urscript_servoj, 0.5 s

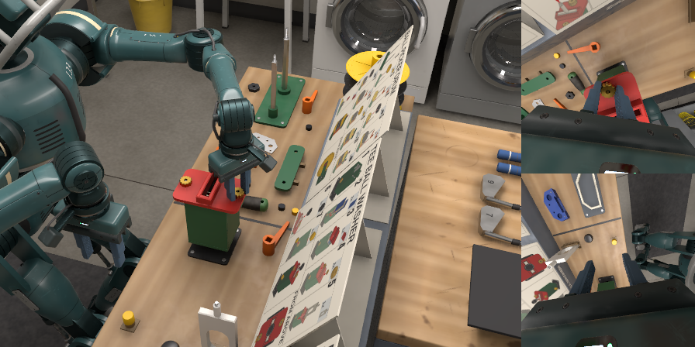R joints 129 66 -103 111 -67 105 -43, 379 -308 300, 1 0 -100, -100 0 -1, 50. L joints 95 8 -85 70 -88 98 -156, 518 3 197, 1 1 -100, -60 -80 -1, 25. Torso joints 362. Base. Camera 823 -865 1137, -20 69 -69, 96 29 1
servoj([2.2471, 1.1500, -1.8055, 1.9375, -1.1779, 1.8259, -0.7592]) # right
rq_move(138) # right
servoj([1.6563, 0.1447, -1.4761, 1.2146, -1.5364, 1.7041, -2.7144]) # left
rq_move(196) # left
set_torso([0.362])
set_base([0.000, 0.000, 0.0000])

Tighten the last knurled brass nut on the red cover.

servoj([1.6590, 0.1415, -1.4799, 1.2151, -1.5361, 1.7093, -2.7110]) # left
rq_move(169) # left
set_base([0.000, 0.000, -0.0001])
